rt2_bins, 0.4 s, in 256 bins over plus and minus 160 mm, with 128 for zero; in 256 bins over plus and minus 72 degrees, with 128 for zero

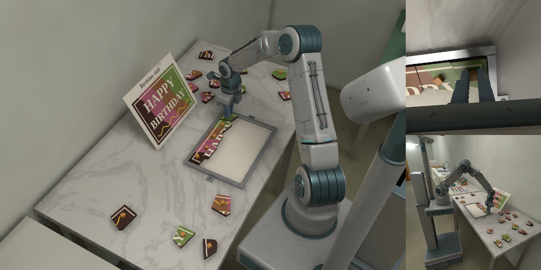R 531 -234 36, -1 0 -100, 13 -99 0, 12. Base. Camera -106 705 1124, 43 -53 -73, -78 -63 0

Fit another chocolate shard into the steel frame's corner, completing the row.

0 128 128 126 128 128 129 229 128 128 128
